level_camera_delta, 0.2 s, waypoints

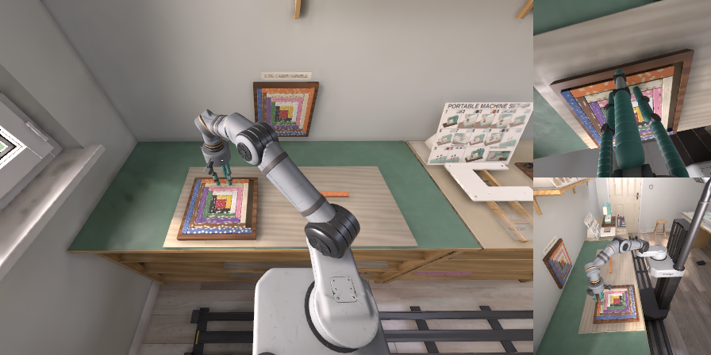R -191 667 536, 0 100 0, 86 0 50, 45. Base. Head 0 50. Camera 1519, 0 77 64, 100 0 0

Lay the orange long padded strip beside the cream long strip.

R504488500499500500503 B500500500
